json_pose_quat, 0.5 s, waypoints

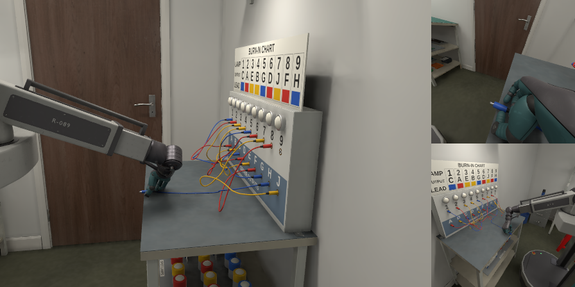R 465 242 -4, -42 7 -91, 15 99 0, 6, tips 18 30 103, 18 65 104, 6 36 87, -9 32 78, -18 32 70. Base. Camera 415 -907 469, 26 94 -23, 97 -26 2
{"arm": {"position": [0.465, 0.242, -0.004], "rotation": [0.217, -0.072, -0.973, -0.018], "gripper": 0.006, "thumb": [0.018, 0.030, 0.103], "index": [0.018, 0.065, 0.104], "middle": [0.006, 0.036, 0.087], "ring": [-0.009, 0.032, 0.078], "little": [-0.018, 0.032, 0.070]}, "base": [0.000, 0.000, 0.000]}

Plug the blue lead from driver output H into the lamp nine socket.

{"arm": {"position": [0.465, 0.241, -0.011], "rotation": [0.219, -0.077, -0.973, -0.017], "gripper": 0.000, "thumb": [0.019, 0.047, 0.097], "index": [0.021, 0.049, 0.098], "middle": [0.006, 0.033, 0.079], "ring": [-0.009, 0.030, 0.071], "little": [-0.016, 0.031, 0.062]}, "base": [0.000, -0.001, 0.000]}
